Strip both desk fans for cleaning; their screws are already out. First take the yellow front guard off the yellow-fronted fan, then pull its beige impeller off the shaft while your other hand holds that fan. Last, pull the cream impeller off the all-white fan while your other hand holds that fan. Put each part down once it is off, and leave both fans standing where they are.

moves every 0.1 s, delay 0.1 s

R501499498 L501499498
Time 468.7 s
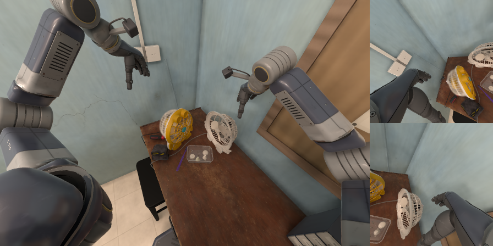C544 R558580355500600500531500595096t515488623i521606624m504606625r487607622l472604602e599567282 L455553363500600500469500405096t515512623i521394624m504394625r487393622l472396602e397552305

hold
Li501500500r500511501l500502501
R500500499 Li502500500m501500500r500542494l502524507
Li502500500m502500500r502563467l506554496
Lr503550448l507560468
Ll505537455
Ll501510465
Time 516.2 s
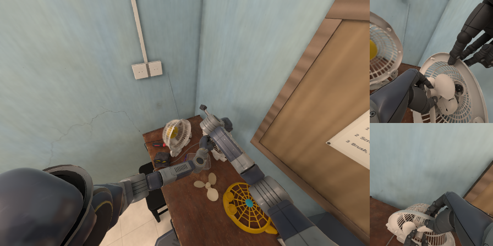C544 R549632374500593538589483541007t515532625i524553626m506556626r490540566l479539560e566611279 L547660373582537544541514410006t515467623i515436625m506456568r490460560l479460554e451629290

Rt504538482i495483491m498485490r500500497l500500497
Rt507548470i493476487m498480486l501500497 Lm500500497l500499498
Rt507546472m498481488r500500497
Rt507546472i490478488r500500497l501501497 Lm500499498r499499499l500499499
R500500499500500501500t507542476i493478488m498483490
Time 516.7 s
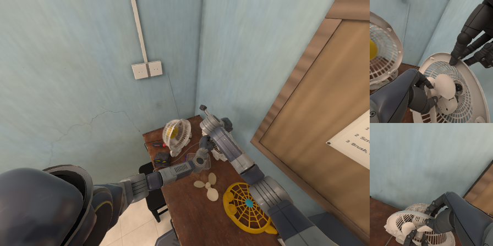C544 R549632373501593537589483541001t515536624i526551625m507553624r490540563l479539557e566611279 L547660373582537544542514410006t516467623i515436624m507456564r490459557l479460552e451629290

Rt508545473i492475487m498481489r500500497l500500498
Rr500500497l500500498 Li509543475r500498499l500499499
Ri493475486l500500498
Rt508545472r500501498l500501498
hold
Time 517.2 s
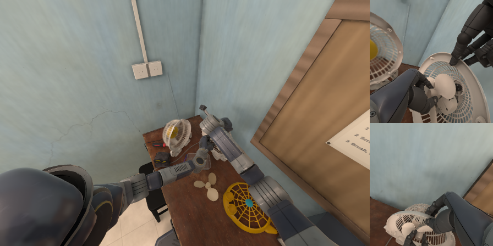C544 R549632374501592538590482541001t514536624i524552626m507553624r491540558l479540553e566611279 L547659373582537544542514410007t516467623i515436624m507455563r490457556l478458551e451629290

R501501499
R501505499t509545472r499501499l500501499
R501510499
R501510498
Rr500501499 L501500500
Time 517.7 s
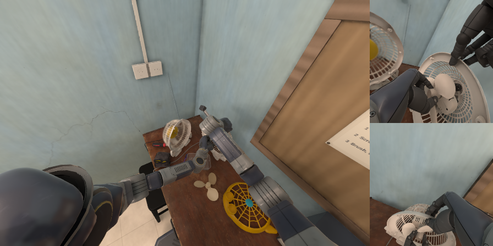C544 R549632374501592539589482541001t515536624i524551625m507553623r490542557l478541551e567611280 L547660373582537544542514410006t516467623i515436624m507455563r490457556l478458550e451629291

L499500499
L497499497
L495499496
Rt508546472i493477487m497481489r500501500 L493500496
L491500496
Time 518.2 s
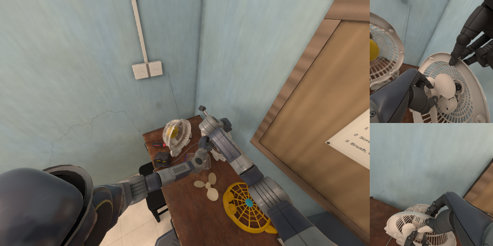C544 R549632374501592539589482542001t514535624i524550625m507552623r490542556l478541551e566612279 L546660373582537544541514410006t516467623i515435625m507455563r490457556l478458550e450630289

L488500495e490503492
R504510500 L487499495
L488500495
L488500494
Re503499500 L489500494
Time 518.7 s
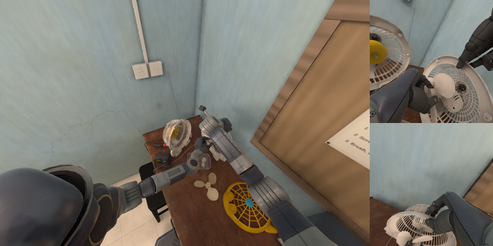C544 R549632374501592539589482541001t514536624i524550625m507552623r490543556l478541551e567612280 L539660370582537544541514410006t516467623i515435625m507455563r490457556l478458550e445632284

L494500497
L499500499
hold
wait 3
L501502501
hold
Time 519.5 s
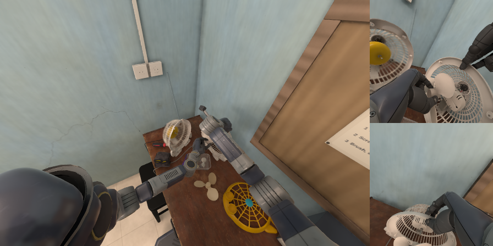C544 R549632374501592539589482541001t514536624i524550625m507552623r490543556l478541551e567611280 L537660369582537544541514410006t516467623i515435625m507455563r490457556l478458550e443633280

hold
Lt503460478i509544473
hold
Rt505537482i495483492m498486493 L499499499
R504508499t502513496i498494498m499495498 L489496494
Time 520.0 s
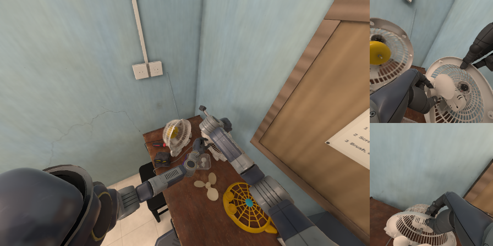C544 R549632374501592539589482541001t514536624i524550625m507552623r490543556l478541551e567611280 L537660369582537544541514410006t515466623i516435625m507455563r490457556l478458550e444633280

R504507499t500499500i500501500m500501500 L479493488499500501500
R504505499t500498500i501502500m500502500 L479492487498501506500e496508462
R503502499t500498500i501504500m501504501 L485492488498503511500t509461479e495503476
R503499499t501498499i500505500m501506502 L491493488498504514500e489499494
R502498499t501491499i500515500m501517503r500499502l500500503 L493496488498504516500e481495510
